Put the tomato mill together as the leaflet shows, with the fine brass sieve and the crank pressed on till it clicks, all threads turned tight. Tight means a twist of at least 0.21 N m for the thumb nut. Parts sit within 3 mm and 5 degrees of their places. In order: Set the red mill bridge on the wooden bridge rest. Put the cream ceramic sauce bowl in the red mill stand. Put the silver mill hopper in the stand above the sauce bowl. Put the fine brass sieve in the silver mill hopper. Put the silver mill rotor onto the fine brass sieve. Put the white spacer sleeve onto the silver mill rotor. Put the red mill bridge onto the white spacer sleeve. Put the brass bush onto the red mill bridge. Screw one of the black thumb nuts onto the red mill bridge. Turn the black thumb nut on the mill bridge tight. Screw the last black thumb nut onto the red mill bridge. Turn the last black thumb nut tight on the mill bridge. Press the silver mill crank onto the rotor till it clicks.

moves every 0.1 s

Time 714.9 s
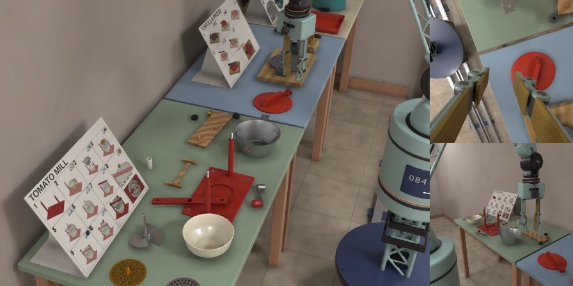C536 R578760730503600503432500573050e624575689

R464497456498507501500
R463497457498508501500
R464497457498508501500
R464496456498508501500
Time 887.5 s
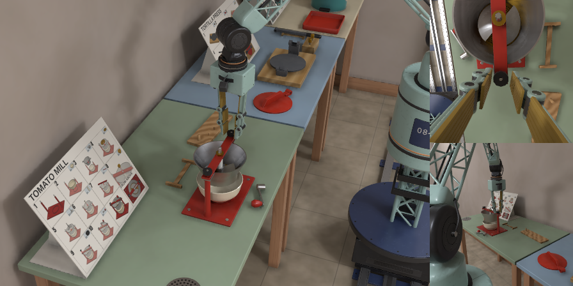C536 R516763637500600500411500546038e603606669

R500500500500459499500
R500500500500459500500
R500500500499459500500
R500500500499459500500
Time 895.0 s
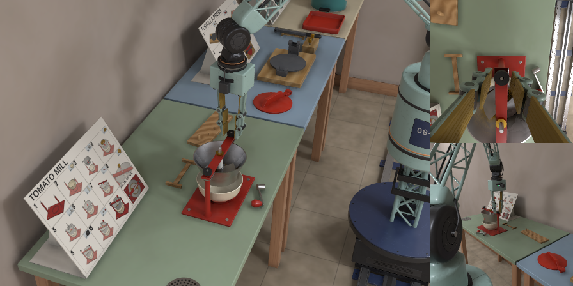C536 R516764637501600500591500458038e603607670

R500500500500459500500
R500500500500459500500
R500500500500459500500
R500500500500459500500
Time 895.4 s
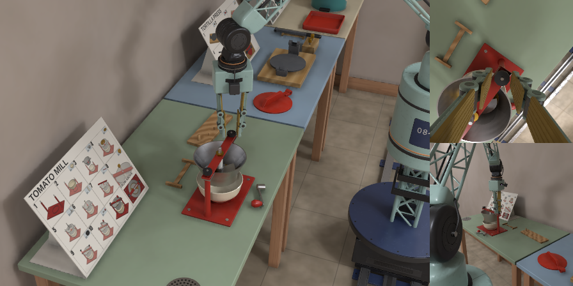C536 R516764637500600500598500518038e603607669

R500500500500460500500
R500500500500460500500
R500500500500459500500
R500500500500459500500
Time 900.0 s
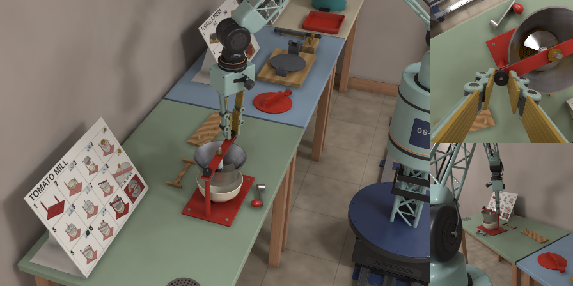C536 R516764637501600500415501447027e603607670

R500500499500542500500
R499500499500542500500
R499500499500543500500
R499500499500543500500
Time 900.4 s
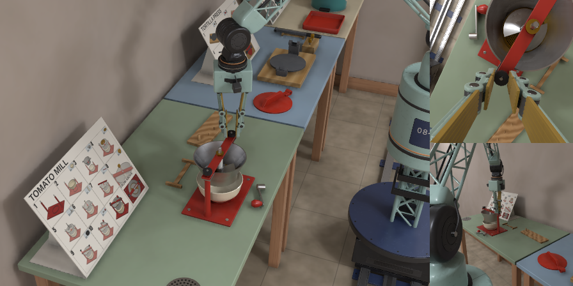C536 R516764637500600500400500507027e603607670

R499500499501542500500
R499500499500542500500
R499500499500542500500
R499500499500542501500
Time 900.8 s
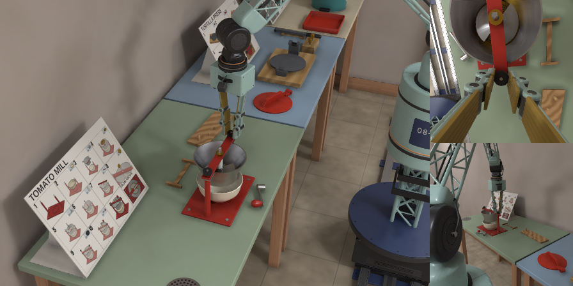C536 R516764637501600500423500563027e603607669

R499500499500541501500
R499500499500528500500
hold
hold
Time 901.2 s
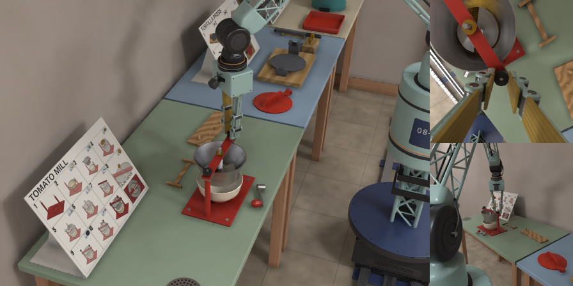C536 R516764637501600501452500587027e602607669

R499500500499502501500
hold
hold
R499500499500501500518
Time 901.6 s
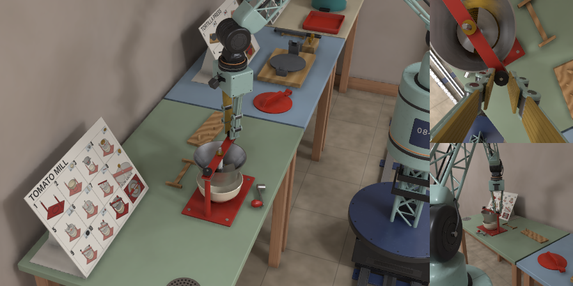C536 R516764637501600500452500588027e603607669

hold
hold
hold
hold
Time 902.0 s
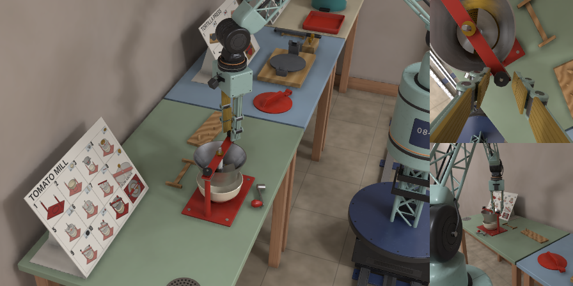C536 R516764637501600500453500588045e603607669

hold
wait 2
R500489500
R501479499500500500473
R505476496500496501500
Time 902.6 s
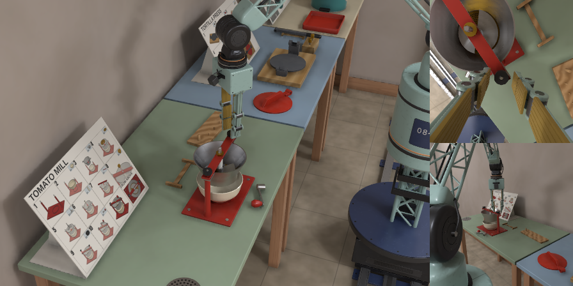C536 R516759637500600500453500588045e605605670

R508483493501491501500
R511489490501486501500
R512494489502484501500
R512500488502482501500
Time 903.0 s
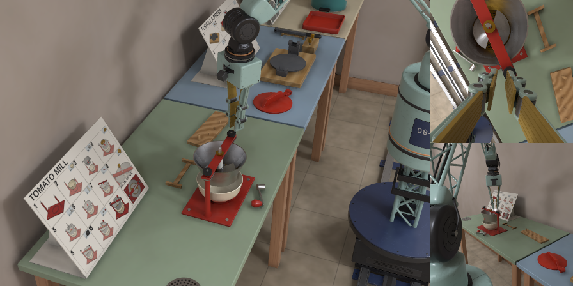C536 R520754633498600501438498578018e610600668

R513502486502482501500
R515502486502482501500
R515503486502482501500
R515504486501482501500
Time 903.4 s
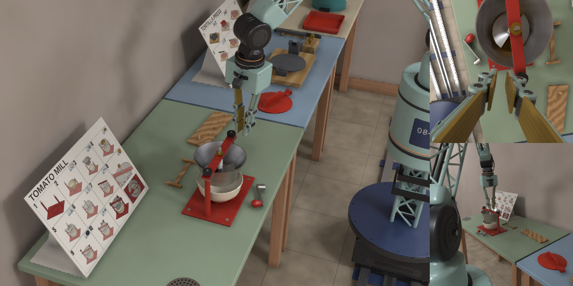C536 R525755628496600503421494562018e614598664

R515505486501482501500
R514504487501482502500
R514505486501482502500
R514505487501482501500
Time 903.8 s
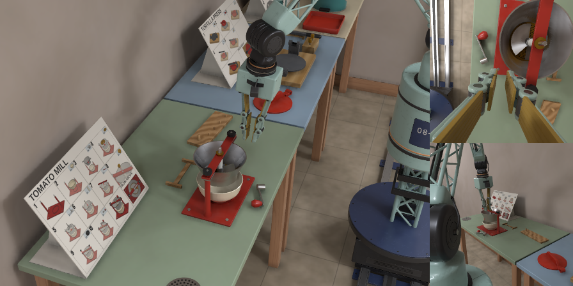C536 R532757621492600504407491535018e618597660

R514506487502482501500
R512506487501482501500
R512506489501482501500
R511508490501482502500
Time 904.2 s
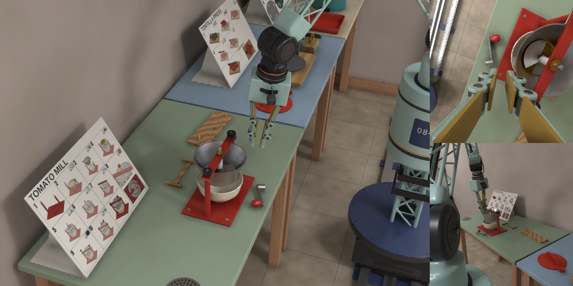C536 R537760616489599504401488509018e621596657

R511511490501483502500
R510517490501487501500
R508525491501491500500
R507538494500495500500
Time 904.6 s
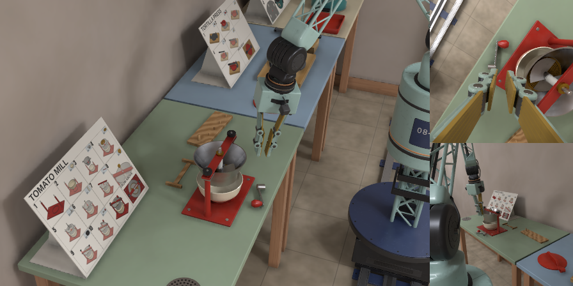C536 R541765612486599503401487490018e621598653

R503548497
R501552499
R500549500
R500537501
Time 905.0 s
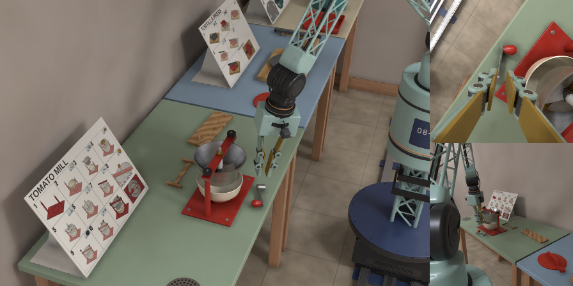C536 R542787611487599503402487487018e612609646

R500525501
R501511500
R500503500
hold
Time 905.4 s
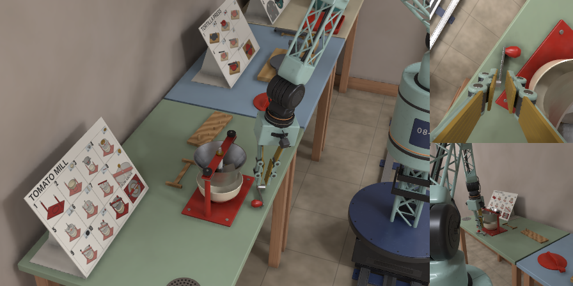C536 R542794611486599503402487487018e609613644

hold
R499508500500500499500
R498516500
R497522501500500499500
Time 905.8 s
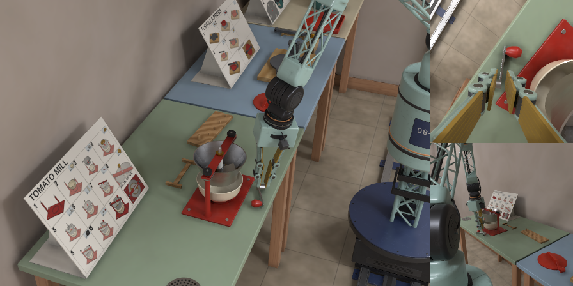C536 R542797611487599503402488487018e608615644

R497521501
R497519501
R498516500
R499511500
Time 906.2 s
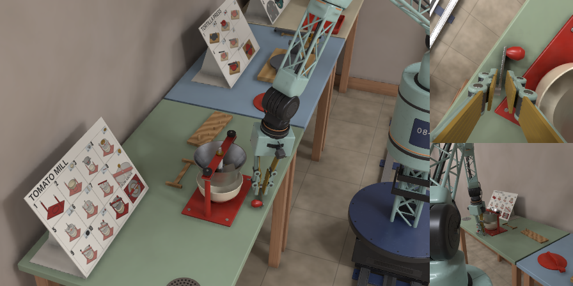C536 R541805611488599503402488487018e603621642

R499510500
hold
hold
hold
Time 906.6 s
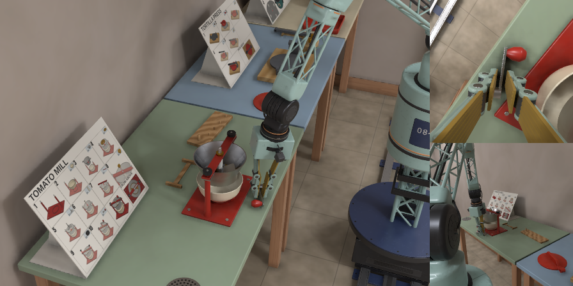C536 R540808611487599502402488487018e602623641

hold
R500501500500500500482
hold
R500500500
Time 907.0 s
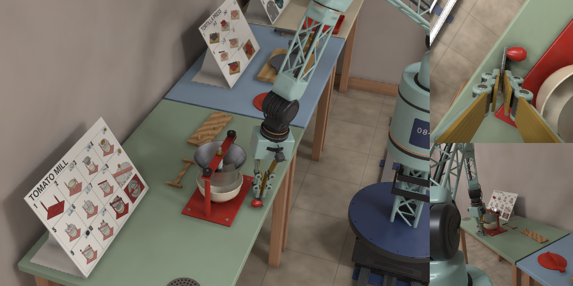C536 R540808611487599502402488487004e602623641

hold
hold
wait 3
R500492500
R500483500
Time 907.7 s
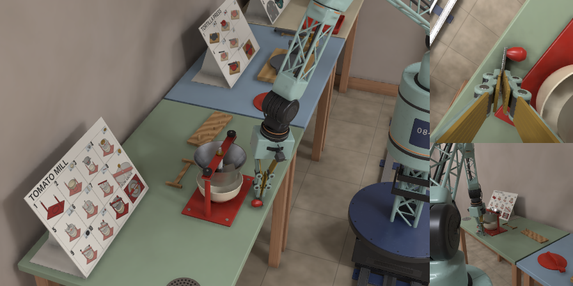C536 R540807611487599502402488487003e603622642

R501473500
R500467500500500499500
R500457500
R500449500
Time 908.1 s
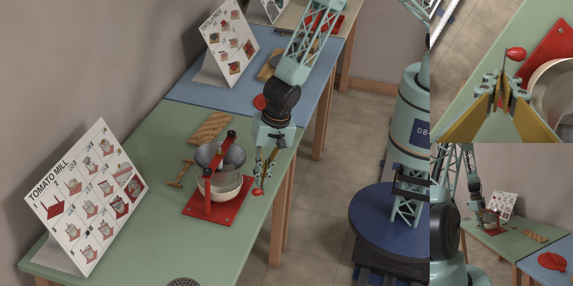C536 R540793611487599502402487487003e609613646

R500445500
R500445500
R500446500
R499448499
